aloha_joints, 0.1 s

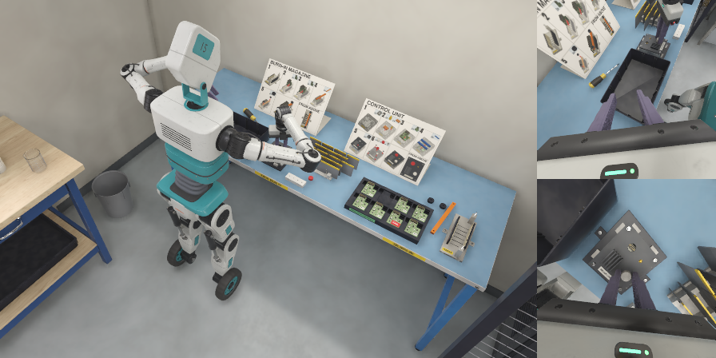R joints 62 54 -67 117 -104 98 20, 397 -234 60, -1 0 -100, 64 -77 0, 27. L joints 67 70 -41 139 -82 79 13, 366 159 251, 33 -47 -82, -82 -57 0, 48. Torso joints 405. Base. Camera -896 -994 1505, 57 36 -74, 57 -82 4
[1.174, 1.225, -0.719, 2.423, -1.426, 1.382, 0.227, 0.37, 1.091, 0.934, -1.168, 2.043, -1.814, 1.709, 0.341, 0.21, 0.405, 0.000, 0.000, 0.000]

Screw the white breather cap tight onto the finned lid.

[1.174, 1.224, -0.719, 2.423, -1.426, 1.382, 0.227, 0.37, 1.088, 0.938, -1.166, 2.047, -1.814, 1.704, 0.345, 0.19, 0.405, 0.000, 0.000, 0.000]
